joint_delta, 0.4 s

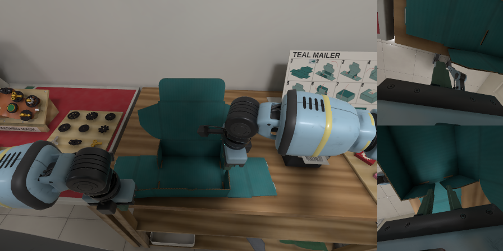R joints 108 22 -99 99 79 -77 -20, 485 -58 887, 10 2 -99, 98 15 10, 30. L joints 74 59 -77 135 62 -86 83, 319 224 835, 2 -5 -100, 15 -99 5, 0. Torso joints 443. Base. Head 9 46. Camera 169 13 1357, 69 11 -72, 16 -99 0

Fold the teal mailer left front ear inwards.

R489497494486499507493502 L525422505426516478495500 B500500500
